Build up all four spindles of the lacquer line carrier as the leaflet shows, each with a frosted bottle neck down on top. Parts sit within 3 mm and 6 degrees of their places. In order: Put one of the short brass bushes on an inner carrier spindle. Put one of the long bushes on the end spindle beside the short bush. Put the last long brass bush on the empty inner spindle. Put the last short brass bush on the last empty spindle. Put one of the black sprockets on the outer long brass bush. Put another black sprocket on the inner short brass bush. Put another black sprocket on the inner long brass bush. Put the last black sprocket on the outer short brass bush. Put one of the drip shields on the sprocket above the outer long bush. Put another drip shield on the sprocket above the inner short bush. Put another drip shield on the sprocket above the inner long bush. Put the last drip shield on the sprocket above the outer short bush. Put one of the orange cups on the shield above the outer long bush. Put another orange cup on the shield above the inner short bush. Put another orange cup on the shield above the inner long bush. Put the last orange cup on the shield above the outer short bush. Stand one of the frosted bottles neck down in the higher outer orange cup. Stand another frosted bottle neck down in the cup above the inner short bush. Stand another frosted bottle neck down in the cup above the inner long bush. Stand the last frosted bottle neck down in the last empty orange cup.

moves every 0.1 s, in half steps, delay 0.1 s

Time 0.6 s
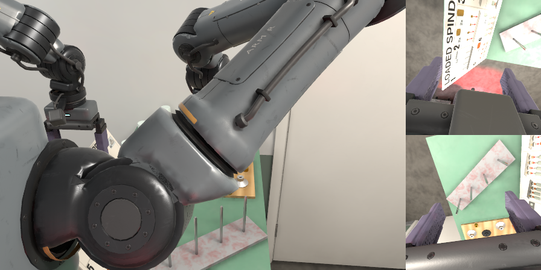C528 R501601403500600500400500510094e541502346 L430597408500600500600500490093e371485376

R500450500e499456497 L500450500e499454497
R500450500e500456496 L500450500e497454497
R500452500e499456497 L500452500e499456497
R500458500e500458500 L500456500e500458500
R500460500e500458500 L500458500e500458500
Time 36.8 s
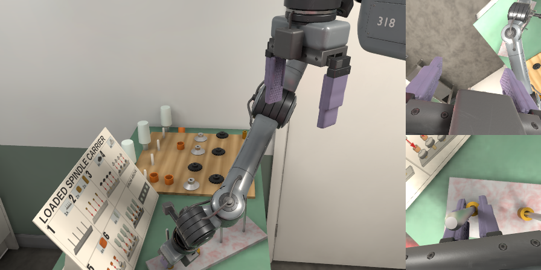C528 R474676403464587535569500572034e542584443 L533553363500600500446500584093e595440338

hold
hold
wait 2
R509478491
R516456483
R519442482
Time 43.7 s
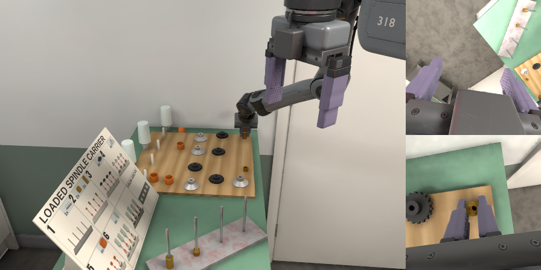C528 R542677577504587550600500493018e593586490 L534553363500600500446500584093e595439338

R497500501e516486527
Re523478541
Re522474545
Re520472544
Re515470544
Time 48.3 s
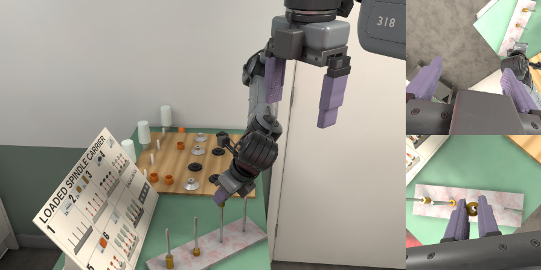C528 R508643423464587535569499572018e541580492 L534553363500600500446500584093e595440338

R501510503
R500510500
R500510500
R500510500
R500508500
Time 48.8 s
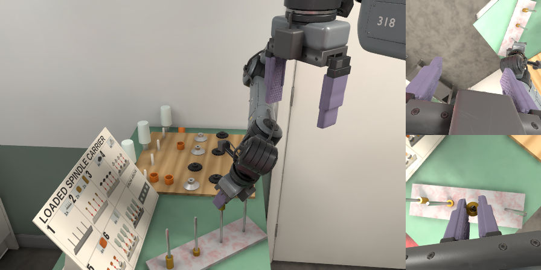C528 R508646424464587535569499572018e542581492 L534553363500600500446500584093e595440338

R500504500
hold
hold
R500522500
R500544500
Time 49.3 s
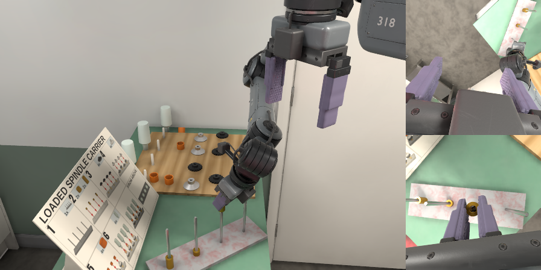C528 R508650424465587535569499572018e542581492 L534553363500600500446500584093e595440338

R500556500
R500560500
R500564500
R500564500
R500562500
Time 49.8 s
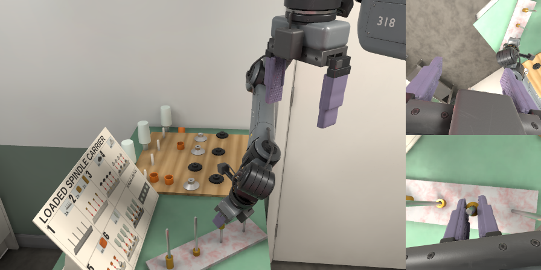C528 R508667424465587535569499572018e544583487 L534553363500600500446500584093e595440338

R500558500
R500544500
R500530500499500502517
R500516500
hold
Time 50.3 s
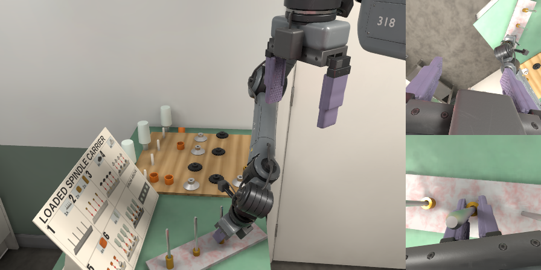C528 R508676424464587535569500572018e545585482 L534553363500600500446500584093e595439338

hold
hold
hold
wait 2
R508480492
R515458485
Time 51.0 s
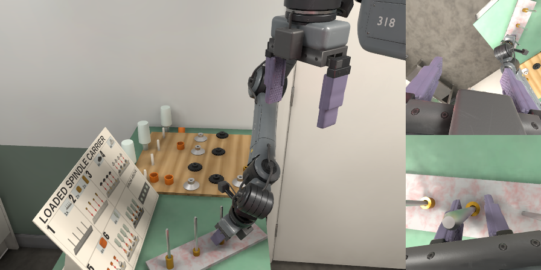C528 R509675423464587535569500572035e544585483 L534553363500600500446500584093e595440338

R519442482
R515434487
R507432494
R503432503
R502420510501502498500
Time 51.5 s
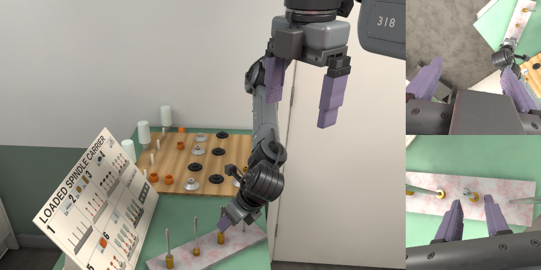C528 R512657421464587534569500572035e542582488 L533553363500600500446500584093e595440338

R503410517501504498500e490484533
R504422530500506500500
R507444543502510501503
R511474553502512501500
R513500560500512500500
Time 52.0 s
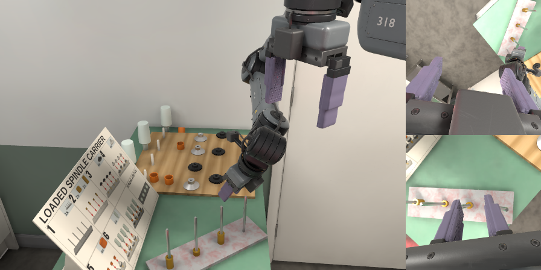C528 R514639430467587537574500567035e541578498 L533553363500600500446500584093e595440338

R515516575500516500500
R517524584502518501500
R518528593502520501500
R522530597500520500500
R523530600500520500500
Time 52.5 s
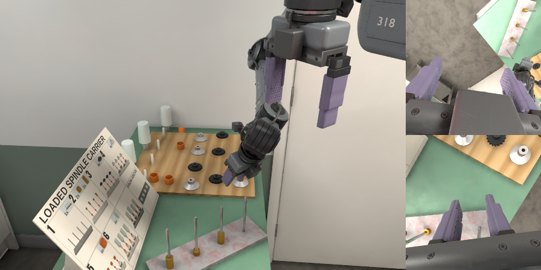C528 R519646453473587542584500554038e549571514 L533553363500600500446500584093e595440338

R522528599500520500503
R521528597500520500500
R522530597500520500504
R521530595500520500500
R521530597502520501500
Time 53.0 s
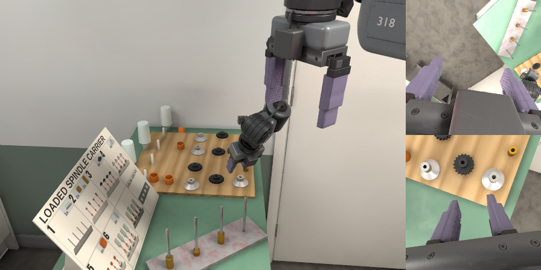C528 R525654480482587546593500536042e570566525 L534553363500600500446500584093e595440338

R521530597502520501500
R521530597500520500500
R522530597500520500500
R520528592502520501503e596514451
R516528577501518503500e568516451
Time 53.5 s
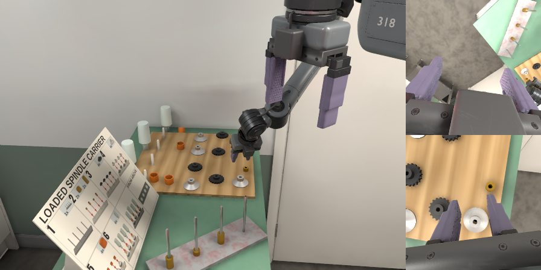C528 R530662508492587549598499517042e601567517 L534553363500600500446500584093e595440338

R514530557499514502500
R509534535500508500500
R504538515
R500524504
R500508500
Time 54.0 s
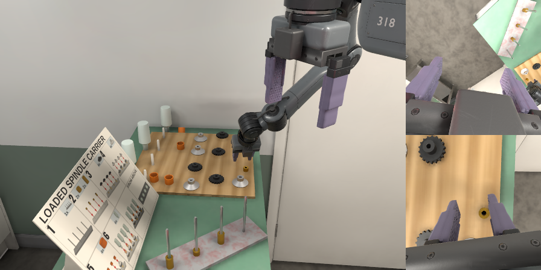C528 R533670517495587550599500510045e606571510 L534553363500600500446500584093e595440338

hold
hold
R508508492
R516518488
R518526488
R512530492
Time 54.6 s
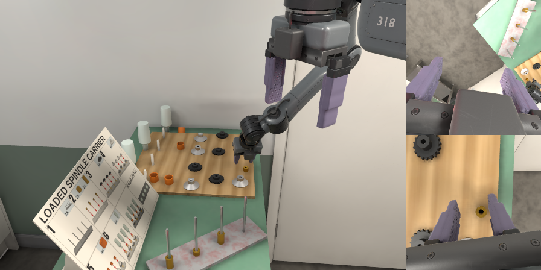C528 R535674515495587550599500511045e605572510 L534553363500600500446500584093e595440338

R506528496
R502522496
R501512498
R500504500
hold
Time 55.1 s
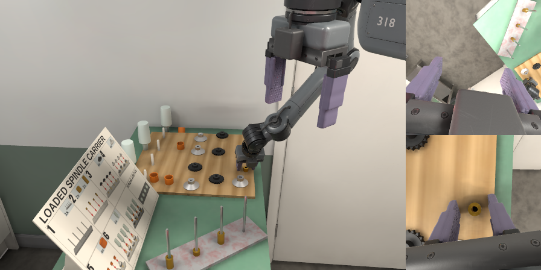C528 R536679514495587550599500511045e604573508 L534553363500600500446500584093e595440338

R500500500500500500464
R500500500
hold
hold
hold
hold
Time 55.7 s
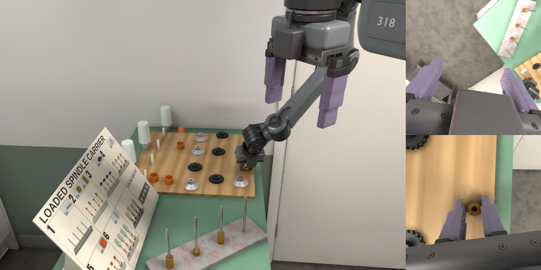C528 R536679514495587550599500511019e604573508 L534553363500600500446500584093e595440338

hold
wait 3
R500476500
R498450495
R497434477
R494434454500498500500
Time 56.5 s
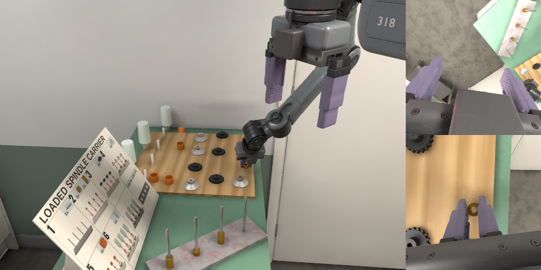C528 R536669512495587549599500511019e605569513 L534553363500600500446500584093e595440338

R490450443500488500500
R488468438500476500500
R487472420500472500500
R486470404500474500500
R484468399499476497500
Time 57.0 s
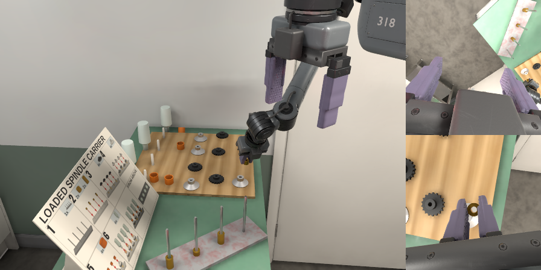C528 R533659492484587547595501530019e580563527 L534553363500600500446500584093e595440338

R484466397499476497500
R487466396499476497500
R484466397500474500500
R485466395500474500500
R485464395500474500500
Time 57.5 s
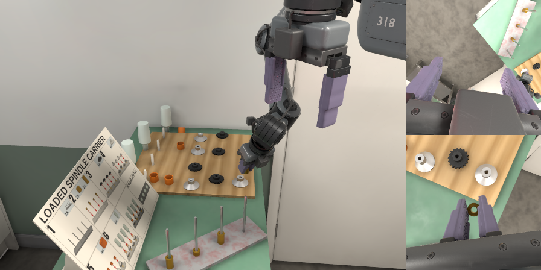C528 R529650467475586543587500550019e547564520 L534553363500600500446500584093e595440338

R485466395499476497500e453528444
R485468400499476497500e462530442
R486474408500478500500e473528447
R490482423500482500500e482526453
R492500444500486500500e491522461
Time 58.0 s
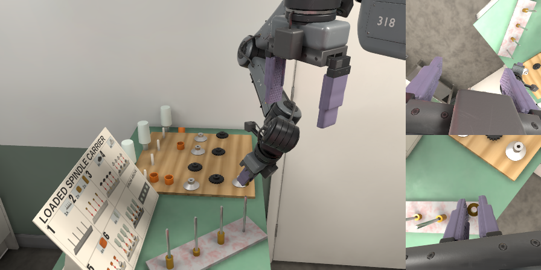C528 R526642441466587537573500568019e537571505 L533553363500600500446500584093e595439338

R495516463500490500500
R497514481
R499504493
hold
hold
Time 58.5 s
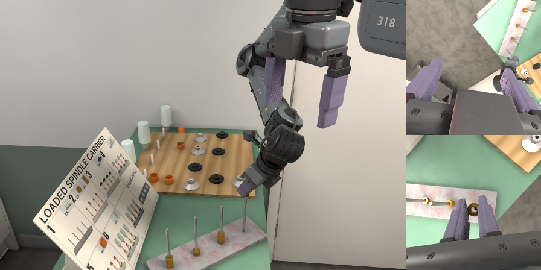C528 R525644434464587535569499572019e537574501 L533553363500600500446500584093e595439338

hold
R501504503
R501510503
R501512503
R500512500
R500512500
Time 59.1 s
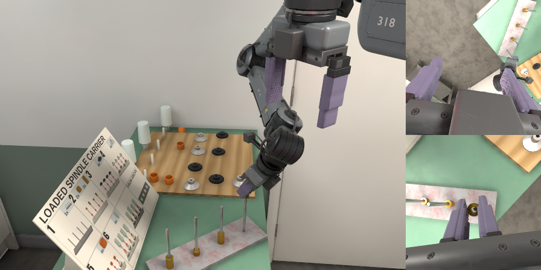C528 R525646434464587535569499572019e538574501 L534553363500600500446500584093e595439338

R500510500
R500510500
R500510500
hold
hold
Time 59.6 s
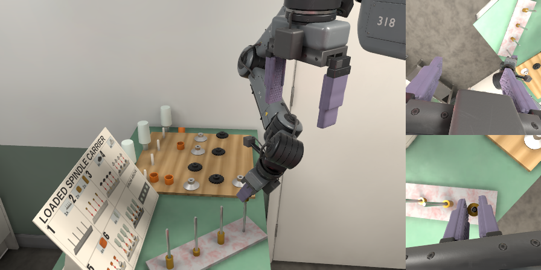C528 R525649434464587535569499572019e538575501 L534553363500600500446500584093e595439338

hold
R500522500
R500544500
R500556500
R500560500
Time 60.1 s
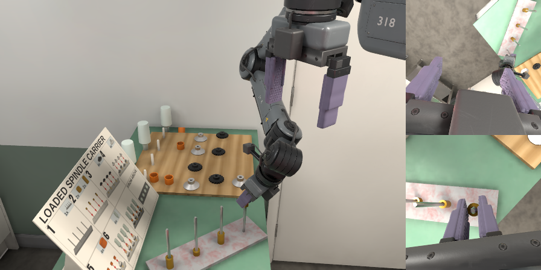C528 R525657434464587535570499572019e540577499 L534553363500600500446500584093e595439338

R500564500
R500564500
R500562500
R500558500
R500544500
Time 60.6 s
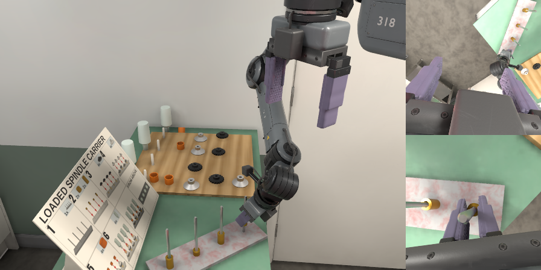C528 R525674434464587535569499572019e545582493 L534553363500600500446500584093e595439338

R500530500498500499516
R500516500
hold
hold
hold
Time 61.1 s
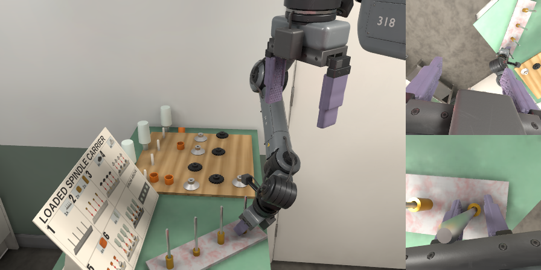C528 R525678434465587535570500572035e547583492 L534553363500600500446500584093e595439338

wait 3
R509478491
R517456481
R517442481
R514436489
R506428496
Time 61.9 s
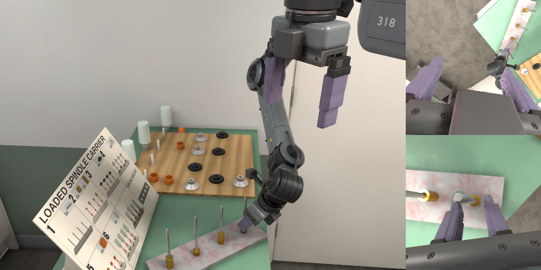C528 R528668431465587534569500572035e543581493 L534553363500600500446500584093e595439338

R499422506
R496410514502502501500e469472526
R494404519502504501503
R489426530500508500500
R486460546500510500505
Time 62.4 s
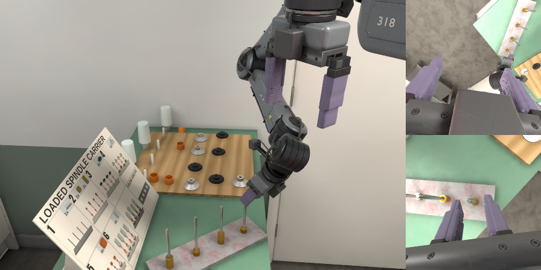C528 R527643435465587535572500570035e537573502 L533553363500600500446500584093e595440338

R481494562502512501500
R477516573502514501500
R474530585500518500500
R470538592500520500503
R471540594500520500500
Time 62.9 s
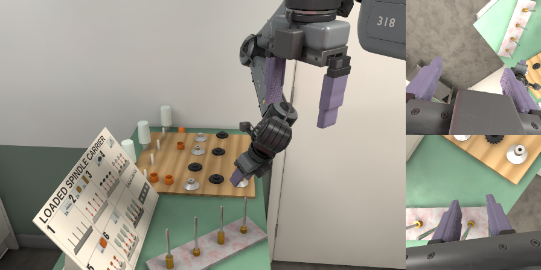C528 R521646453471587540580500560043e546568515 L533553363500600500446500584093e595440338

R469538594500520500500
R469538595501520503500
R469540595501518503504
R469540595500518500500
R472540597500520500500
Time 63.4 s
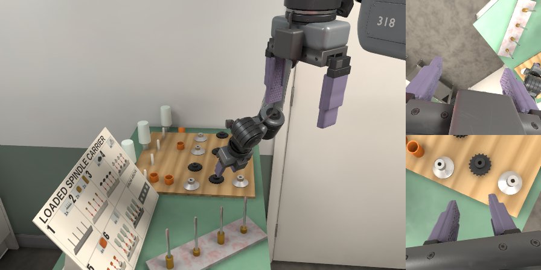C528 R513657479479587544590500544047e574573517 L533553363500600500446500584093e595440338

R474536589501520503500e573532454
R478532575501518503500
R485536548500510500500
R490536526500504500500
R496524509
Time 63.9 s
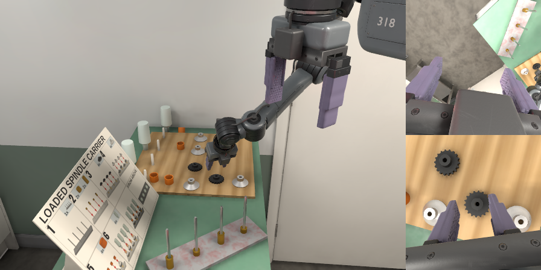C528 R507668500486587547595499530047e587580506 L534553363500600500446500584093e595440338

hold
R500500500
hold
R500502500
R504516502
R506530501
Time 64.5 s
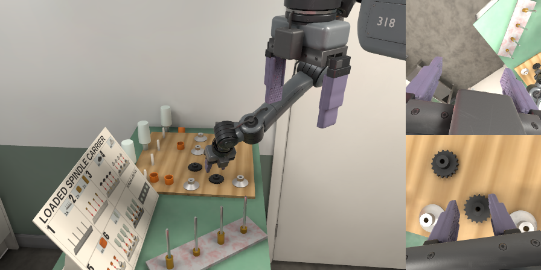C528 R507670500485587547595500530047e587581505 L533553363500600500446500584093e595440338

R504534500
R501530498
R500516500
R500504500
hold
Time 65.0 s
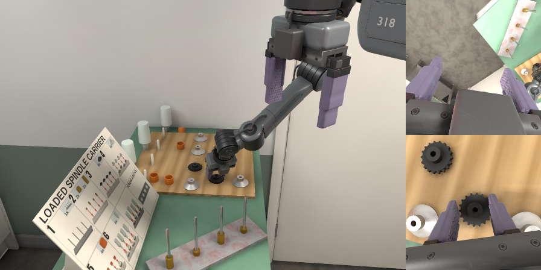C528 R508677500485587547595500530047e586582502 L534553363500600500446500584093e595440338

R500500500500500500465
hold
R500500500
hold
hold
hold
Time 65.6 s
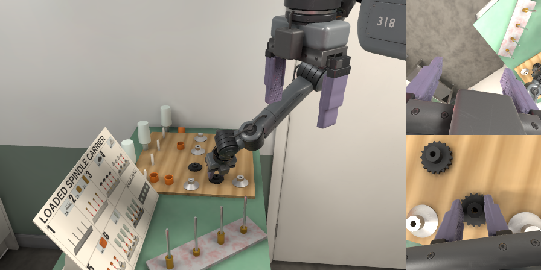C528 R508677500485587547595500530023e586582502 L534553363500600500446500584093e595440338

hold
hold
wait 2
R501476498
R498450495
R491436476
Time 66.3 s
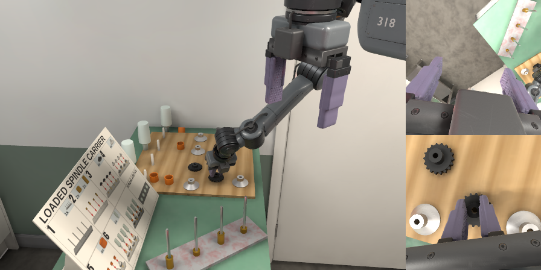C528 R507671500485587547595500530022e587581505 L534553363500600500446500584093e595440338

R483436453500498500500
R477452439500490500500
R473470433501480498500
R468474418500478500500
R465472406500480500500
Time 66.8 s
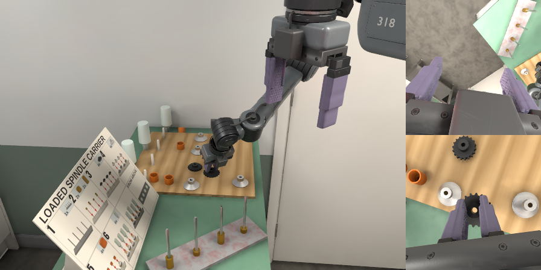C528 R500658480478587545590500543022e573577512 L534553363500600500446500584093e595440338

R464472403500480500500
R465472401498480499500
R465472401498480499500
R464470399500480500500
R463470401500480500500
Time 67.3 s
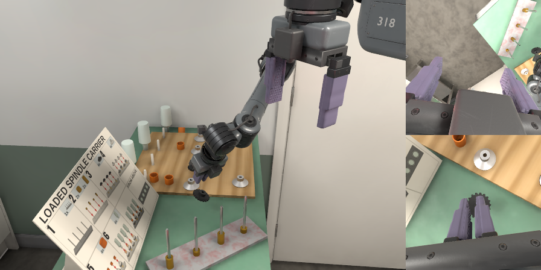C528 R492651455471586541581500558012e552578505 L534553363500600500446500584093e595440338

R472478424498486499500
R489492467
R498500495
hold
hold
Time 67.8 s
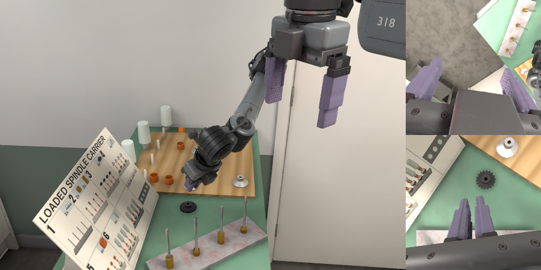C528 R488648445469587539578500563012e547580499 L533553363500600500446500584093e595440338

R497516516500504500508
R491534535500508500522
R487554553500510500500
R485566563500512500536
R487568564500514500500
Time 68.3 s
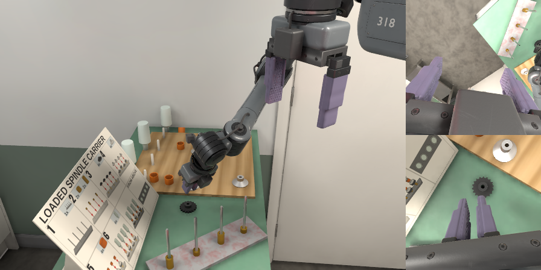C528 R485661458473587541583499556037e554583498 L534553363500600500446500584093e595440338

R487564558499514502500
R491556540
R496544520500502500500
R498524505
hold
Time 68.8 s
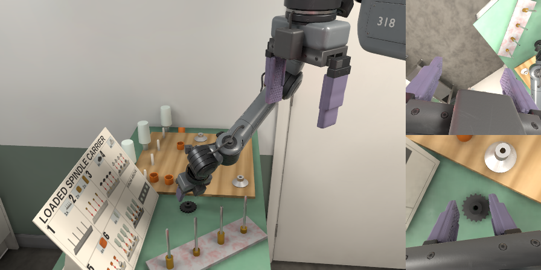C528 R483672465475587543586500551048e559586493 L534553363500600500446500584093e595440338

R499500502
hold
hold
hold
R499516502
R499530502
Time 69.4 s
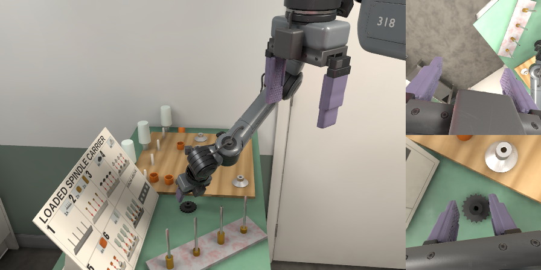C528 R483674466475587543586500551048e559586493 L533553363500600500446500584093e595440338

R500532500
R500528500
R502516501
R501504498
hold
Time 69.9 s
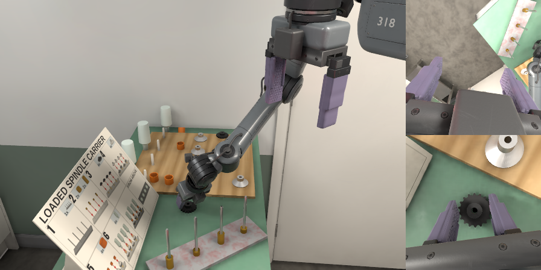C528 R483680465475587543586500551048e558587490 L534553363500600500446500584093e595440338

R500500500500500500464
hold
hold
hold
hold
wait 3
